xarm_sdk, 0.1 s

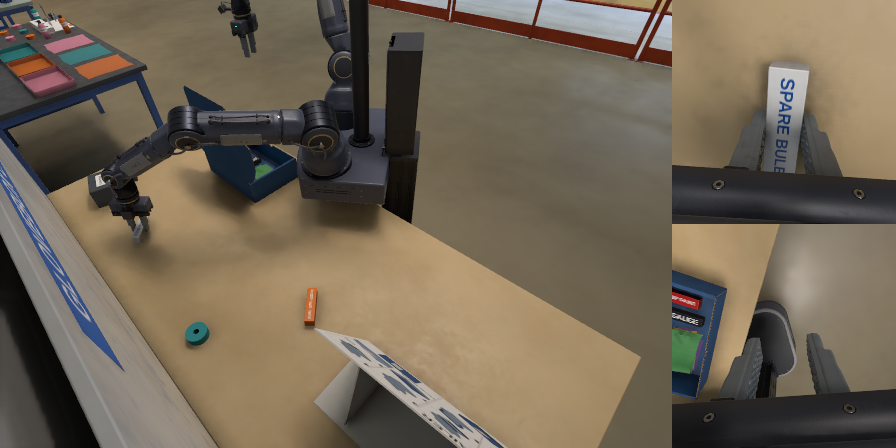R 445 -306 1147, 0 0 -100, -17 -98 0, 38. L 669 358 821, 12 4 -99, -96 -25 -13, 28. Base. Camera -198 1098 1675, 18 -69 -70, -98 -19 -6
right.set_servo_cartesian([445.4, -306.3, 1147.4, -180.0, 0.3, -10.0])
right.set_gripper_position(292)
left.set_servo_cartesian([668.9, 357.9, 821.0, -172.6, 0.1, -75.2])
left.set_gripper_position(216)
base.move(0.0, 0.0, 0.0)

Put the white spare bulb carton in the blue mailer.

right.set_servo_cartesian([445.4, -306.2, 1147.5, -180.0, 0.3, -10.0])
left.set_servo_cartesian([668.9, 357.6, 821.1, -172.5, 0.1, -75.2])
left.set_gripper_position(146)
base.move(0.1, 0.1, 0.0)
